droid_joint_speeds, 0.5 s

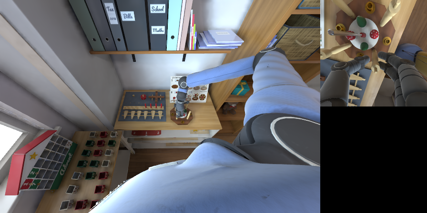R joints 77 61 -114 111 -60 -18 -32, 570 -410 123, -1 -1 -100, -98 18 1, 20, tips 0 -22 176, 15 20 178, -15 20 178. Torso joints 934. Base. Head -23 53. Camera 124 -38 981, 55 -23 -80, -39 -92 0

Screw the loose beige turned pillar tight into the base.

[0.10, -0.02, -0.15, 0.03, 0.08, -0.01, -1.78, 0.87, 0.000, 0.000, 0.000, 0.000, 0.000, 0.000, 0.000, 0.000, 0.000, -0.003, 0.000, 0.000, 0.000, 0.00, 0.00]
